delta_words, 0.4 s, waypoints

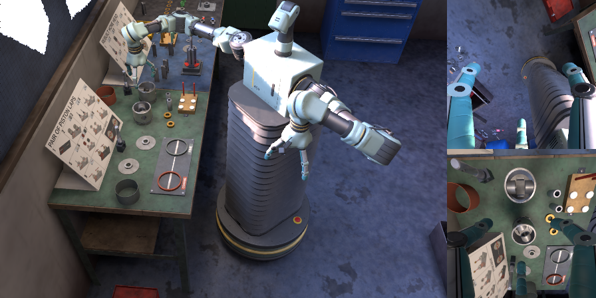R -373 1182 1543, 0 100 0, 81 0 -58, 108, tips 0 -62 147, 54 31 146, -54 31 146. L 247 1005 889, 0 100 0, -99 0 12, 142, tips 0 82 147, 71 -41 147, -71 -41 147. Base. Camera 1390, 1 73 68, 100 -2 0

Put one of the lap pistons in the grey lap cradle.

R right 7 down 18 away 4 cw 25 open 1i500500500m500500500 L right 0 tipaway 0 B500500500
